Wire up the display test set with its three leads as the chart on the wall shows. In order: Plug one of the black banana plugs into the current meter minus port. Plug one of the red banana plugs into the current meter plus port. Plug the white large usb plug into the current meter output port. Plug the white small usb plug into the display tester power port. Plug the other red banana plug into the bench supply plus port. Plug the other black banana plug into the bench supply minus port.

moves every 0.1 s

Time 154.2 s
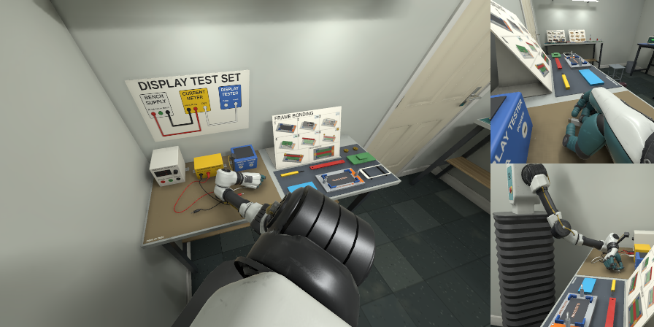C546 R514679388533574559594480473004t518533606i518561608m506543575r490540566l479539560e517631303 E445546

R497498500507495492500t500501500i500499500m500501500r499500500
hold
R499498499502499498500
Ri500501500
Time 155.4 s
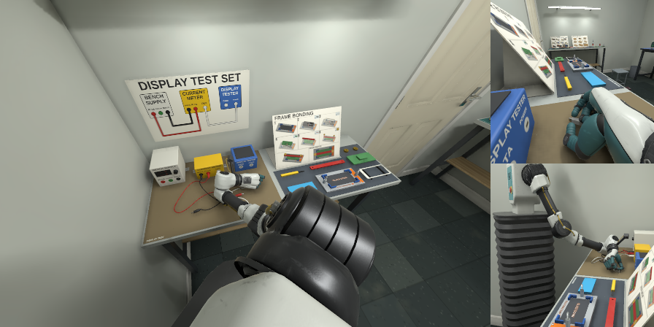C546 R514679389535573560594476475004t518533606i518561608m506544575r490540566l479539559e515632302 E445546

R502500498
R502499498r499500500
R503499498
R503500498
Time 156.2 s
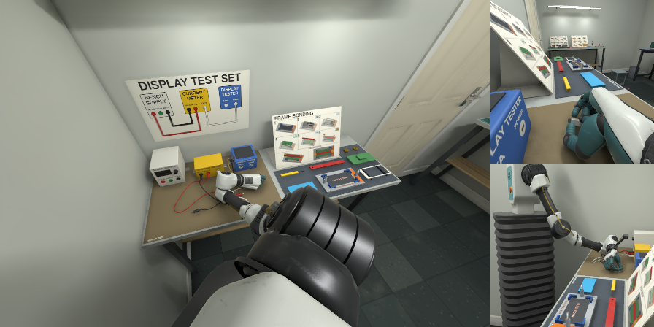C546 R515680388535573559594476475004t518533606i518561608m506544575r490540566l479539559e516632302 E445546

hold
Rr501500501
hold
hold
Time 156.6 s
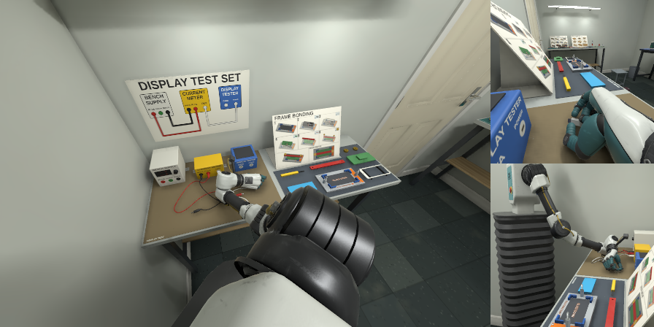C546 R516679388535573559594476475004t518533606i518561608m506544575r491540566l479539559e516632302 E445546

R500500499503499498500r500501500
R499500499505498497500
R499500498505498496500
R499499498505498496500i500500499
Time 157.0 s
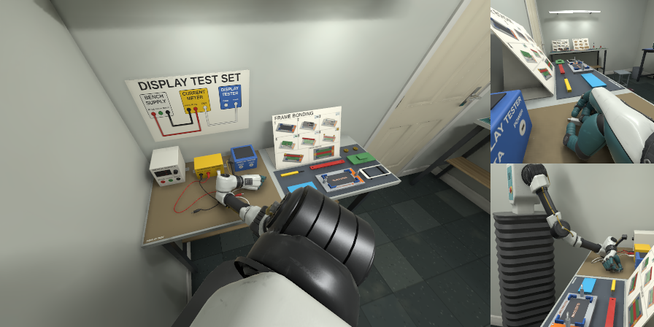C546 R515680388536569563593473475004t518533606i518561608m506544574r491541566l479539559e516632301 E445546

Rr499500500
Rm500499500
R500500500
hold
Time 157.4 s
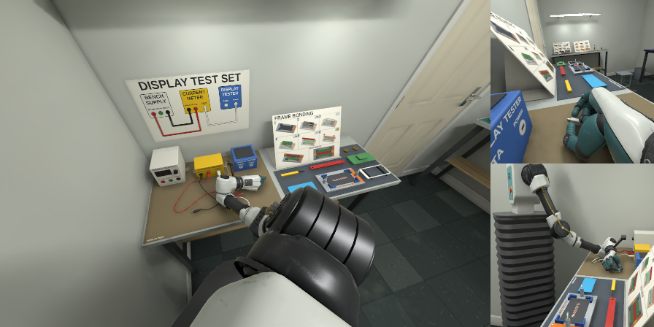C546 R515679388537567565593472476004t518533606i518561607m506543574r490541566l479539559e516632301 E445546

Rm499500501r500499501
hold
hold
hold
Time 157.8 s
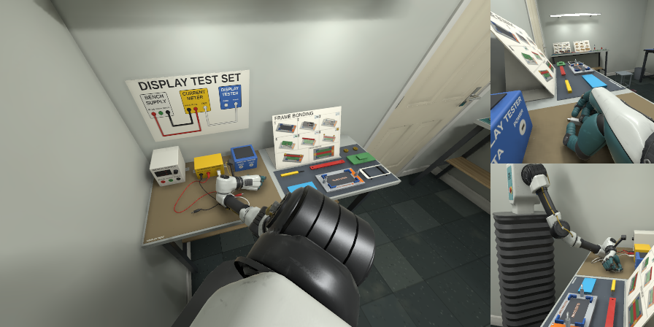C546 R515679388537567565593472476004t518533606i518561607m506543574r490540566l479539559e516632301 E445546

R501496499499501501500t499503500i500497500m500500501
R502493499498501502500t500504499i500497499m501500500r500501499
R502493500497501503500t501509495i502491495m501500497r500500497l500500498
R500496500496501503500t502514492i503487492m500500497l501500497
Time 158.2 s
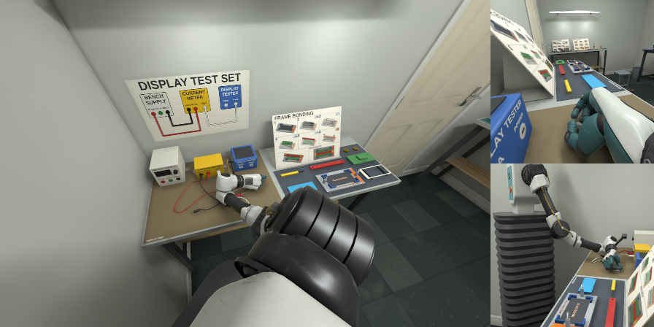C547 R516678388535570562594474476000t518540603i519554604m507543572r490540565l479539558e517632301 E445546

R499498500496501503500t500498502i500501502m500500501r500500501l500500501
R499499499497501502500t500498501i499501502m500500501r500501501l500500501
R500499499498501501500t499495503i498505504m500500502r500501502l500500502
Ri499503502
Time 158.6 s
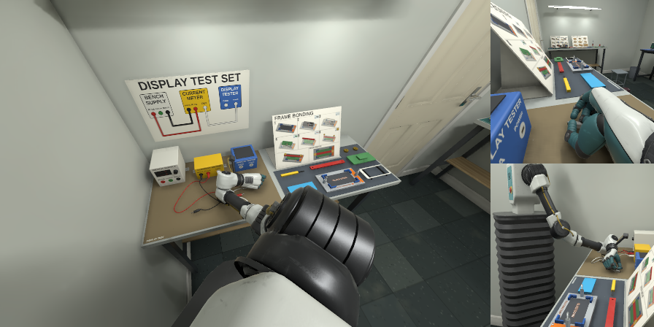C546 R516679388535573559594475475000t518538605i519556607m506543573r490540566l479539559e517632302 E445546

hold
hold
hold
hold
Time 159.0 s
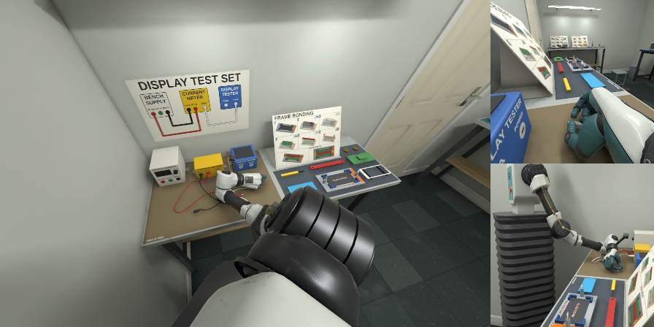C547 R516679388535573559594475475000t517537606i519558608m506543574r490540566l479539560e517632302 E445546

hold
R498499499499497501500
R497499499499495501500
R498500499498495500500
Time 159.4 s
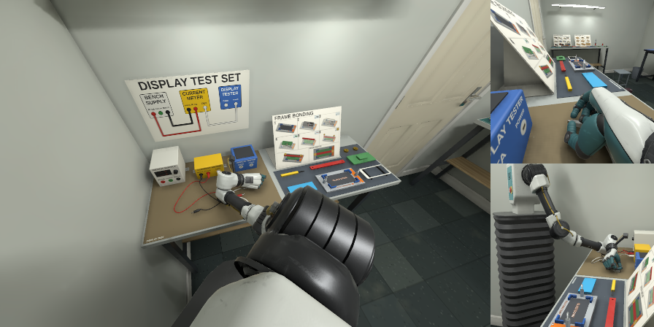C547 R515679388532574559595476479000t517537606i519558608m506543574r490540566l479539560e518632301 E445546

R499500499499496500500
R499500500499498500500
R499500499
R500500499
R501500499500501500500i499499500
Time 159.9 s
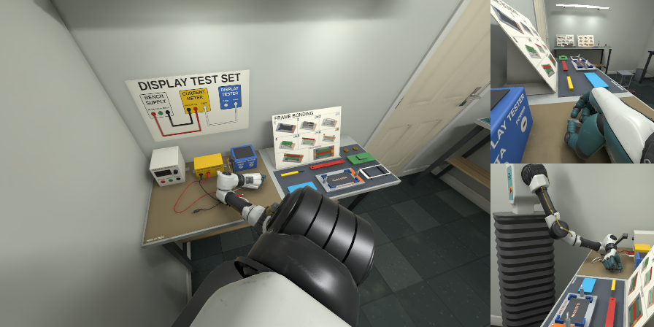C546 R515679388531575559595476482000t517537606i519558608m506543574r490540566l479539560e519632301 E445546

R502500499500502500500
R503501499500504500500
R503501498500504500500
R503501498501504500500
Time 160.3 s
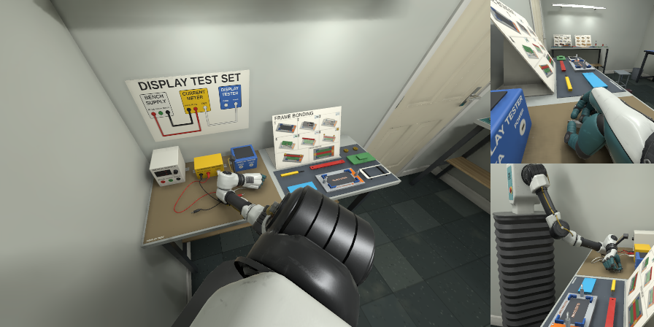C546 R516679388533575558595476478000t517536606i519556607m506543574r490540566l479539560e518632302 E445546

R502501498502504500500i499501501
R502501498502504499500
R501501498503504499500i499502502
R502501499503503499500
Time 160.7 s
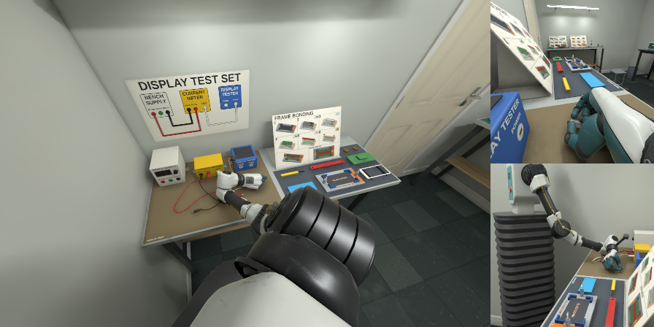C546 R517679388536573558593475473000t517536606i518558608m506543574r490540566l479539560e517632303 E445546

R501500499504502499500
R501499499504501499500i500500499
Ri500499499m500501501
hold
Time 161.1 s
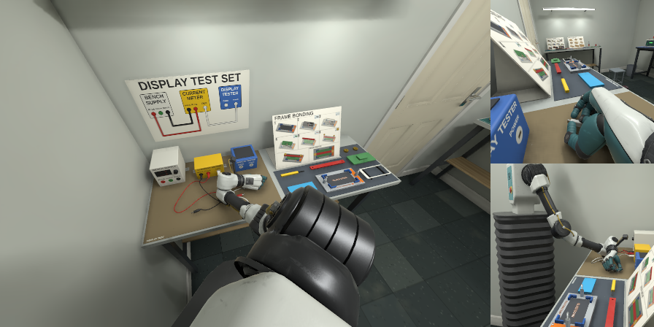C546 R517680388538570561592476471000t517536606i518558608m506543573r490540566l479539560e516632302 E445546

Rr500499500
Rm499500502
hold
R500498499t500494500i499506500
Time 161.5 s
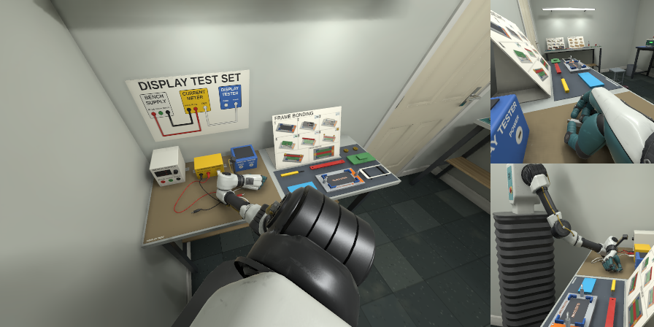C546 R517680388538570561592476471000t517536606i518558608m506543574r490540566l479539560e516632302 E445546

R500496499
R500491498497501501500
R498485496491501503500r500501500
R494483491486501505500m500500499
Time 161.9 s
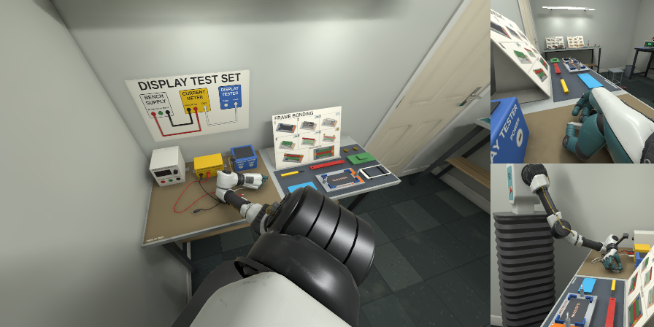C547 R517677387537573557593476471008t517531606i518564608m506544575r490540566l479539560e517631303 E445546

R491487486483501506500
R491492486484501506500
R494495491488501504500
R498496497493500502500
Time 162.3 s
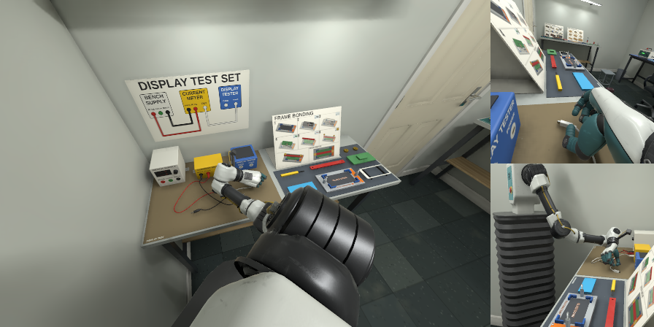C546 R514675383532585541594477475008t517531606i518564608m506544574r490540566l479539560e519631304 E445546

R500497499497500501500
hold
hold
Rt497500506i503493502
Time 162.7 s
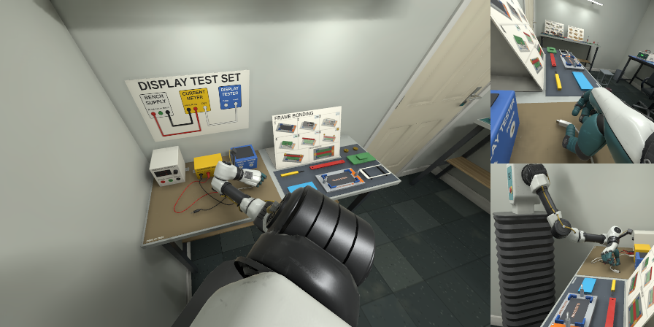C547 R514674382531587539594478475008t517531606i518564608m506544574r490540566l479539560e519631304 E445546

Rt496510507
Rt496511506i502493502
Rt499515503i501497502
Rt500509503i500499503
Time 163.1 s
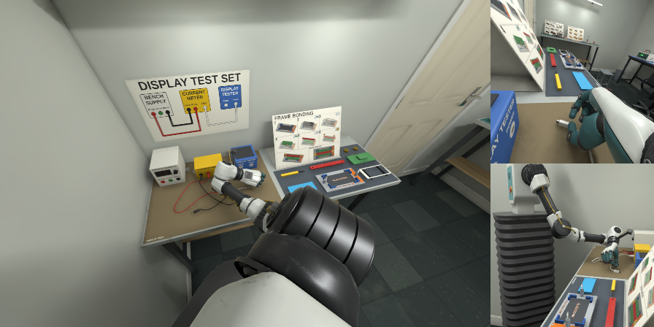C547 R514674382531587539594478475000t513541614i521556611m506544574r490540566l479539560e519631304 E445546

Rt500505503i500501503
Rt499500503i500502503
Rt499499503i500503503
Rt499498503i500503503
Rt499498503i500503503
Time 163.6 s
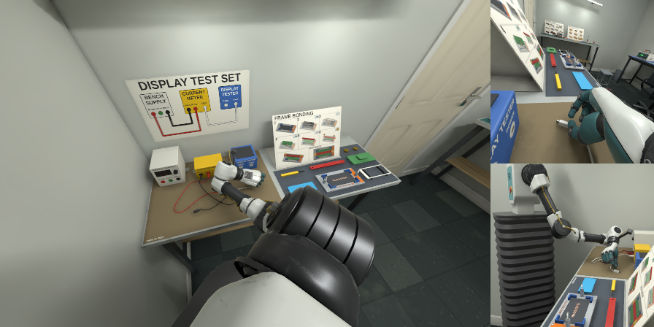C547 R514674382531587539594478475000t512544619i521560616m506544574r490540566l479539560e519631304 E445546

Rt499497502i500503503
Rt499496502i500503503
Rt499495503i500503503
Rt498488502i500501502
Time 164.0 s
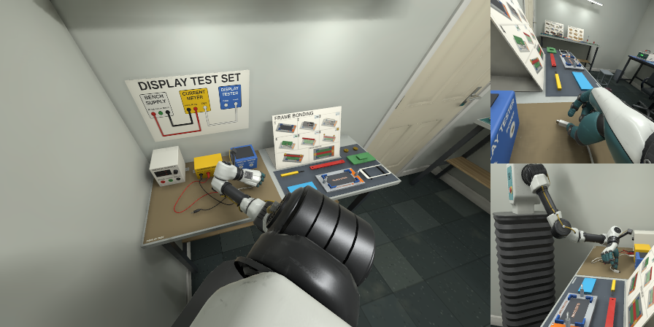C547 R514674382531587539594478475001t511538623i521564621m506544574r490540566l479539560e519631304 E445546

Rt499490501i500504502
Ri500505502
Ri500505502
Ri500504502
Ri500503502
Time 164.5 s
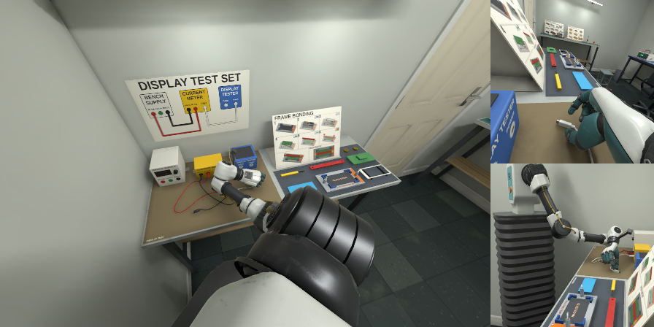C547 R514674382531587539594478475012t510530623i521571624m506544574r490540566l479539560e519631304 E445546

hold
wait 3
Rt513515499
Rt514518498
hold
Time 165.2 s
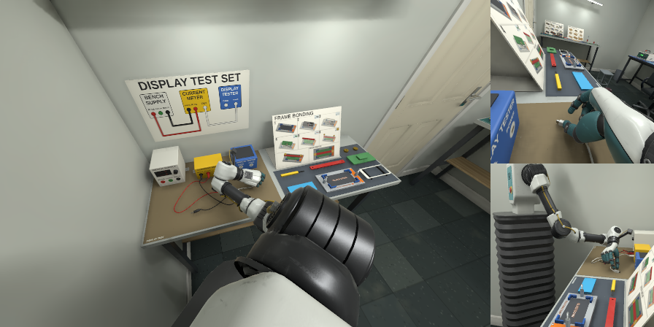C547 R514674382531587539594478475000t522544623i521572625m506544574r490540566l479539560e519631304 E445546

hold
hold
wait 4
R497501499500498501500
R495503498500497501500
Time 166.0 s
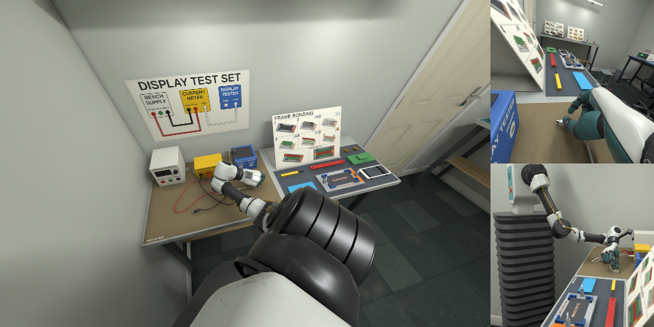C547 R514675382530587539594478476000t524547622i521572625m506544574r490540566l479539560e519631304 E445546

R495505498500497501500
R496505498501498501500
R498506499
R499507499
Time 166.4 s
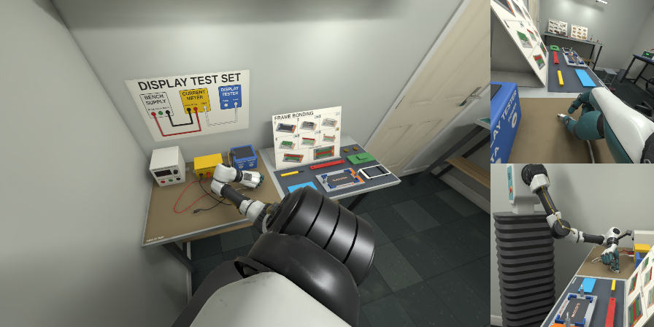C546 R512677382528587541595479479000t524547622i521572625m506544574r490540566l479539560e519631303 E445546

R500506499
R500504499
R499502499
hold
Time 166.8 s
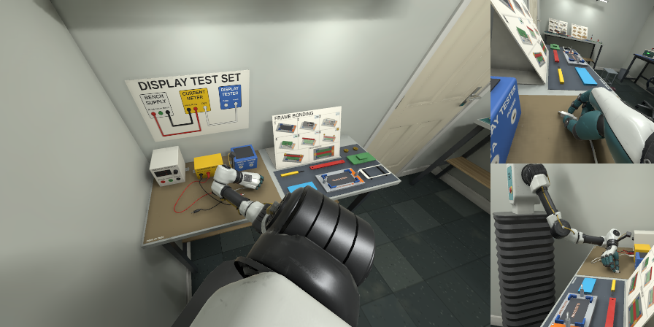C546 R512679382528587541595479478000t524548621i521572625m506544574r490540566l479539560e518631303 E445546

hold
Rt498498500
Rt497497501
R501499499500500502500t497496501
R501499499500500505500t499495502
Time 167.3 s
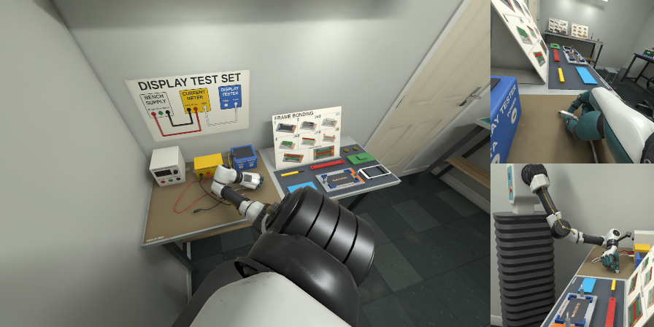C546 R512679382527587541596481478000t524548620i521572625m506544574r490540566l479539560e518631303 E445546

R501499498501500506500t500494503
Rt500494503
Rt500494503i501501500
hold
Rt500495503
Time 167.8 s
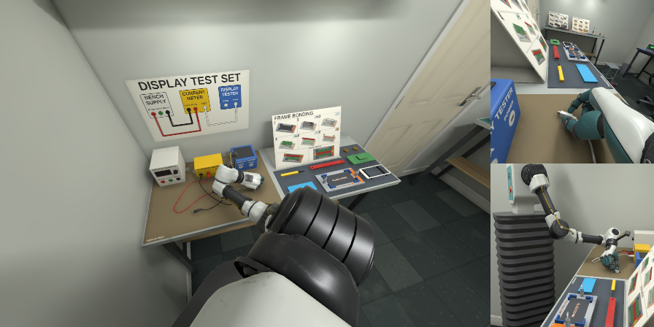C546 R512679382523588542596485478000t526547622i522573625m506544574r490540566l479539560e521632303 E445546

Rt500497501i500492500
R500500500t503506497i500493501
Rt502518488i500493501
Rt498518488i500493500
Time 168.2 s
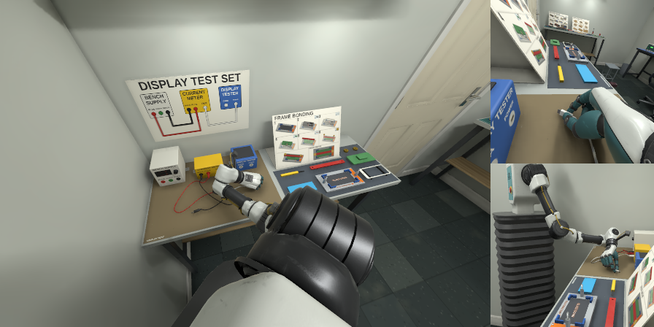C546 R512679382523588542596485478000t528555618i522569627m506544574r490540566l479539560e521632303 E445546

Rt495514490i500493500
Rt494511493i500493500
Ri500493500
Ri500491500
